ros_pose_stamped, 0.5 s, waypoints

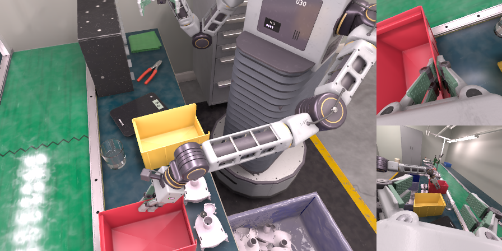R 435 -315 403, 69 71 -14, 71 -70 -6, 112. L 862 70 98, 50 -30 -82, -51 -86 0, 3. Camera 1002 381 860, -45 -44 -77, -70 72 -1
right_pose: {position: {x: 0.4354, y: -0.3145, z: 0.4029}, orientation: {x: -0.706, y: -0.272, z: -0.595, w: 0.272}}
right_gripper: {position: 0.1119}
left_pose: {position: {x: 0.8620, y: 0.0695, z: 0.0976}, orientation: {x: 0.918, y: -0.253, z: 0.293, w: 0.080}}
left_gripper: {position: 0.0030}

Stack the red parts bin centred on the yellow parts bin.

right_pose: {position: {x: 0.4358, y: -0.3143, z: 0.4028}, orientation: {x: -0.706, y: -0.272, z: -0.595, w: 0.272}}
left_pose: {position: {x: 0.8559, y: 0.0651, z: 0.1132}, orientation: {x: 0.919, y: -0.251, z: 0.294, w: 0.081}}
left_gripper: {position: 0.0000}
